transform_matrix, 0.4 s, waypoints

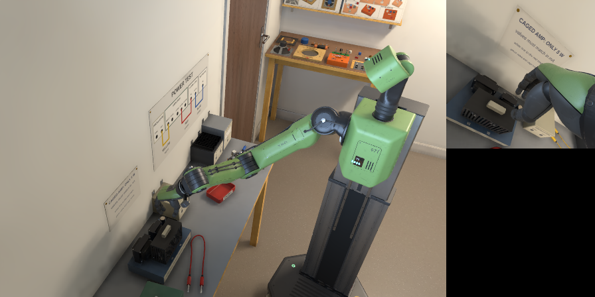R 526 -537 238, -2 -2 -100, 19 -98 2, 32, tips 15 24 124, 24 71 125, 6 70 125, -10 40 66. Base. Camera 1237 104 1300, -67 -40 -63, -54 84 4
matrix: 0.982 0.187 -0.017 0.526 0.187 -0.982 -0.019 -0.537 -0.020 0.016 -1.000 0.238; gripper: 0.032; thumb: 0.015 0.024 0.124; index: 0.024 0.071 0.125; middle: 0.006 0.070 0.125; ring: -0.010 0.040 0.066
base: 0.000 0.000 0.000

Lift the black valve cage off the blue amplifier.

matrix: 0.971 0.239 0.008 0.547 0.239 -0.971 0.019 -0.533 0.013 -0.016 -1.000 0.175; thumb: 0.015 0.023 0.125; index: 0.024 0.070 0.125; ring: -0.010 0.040 0.067
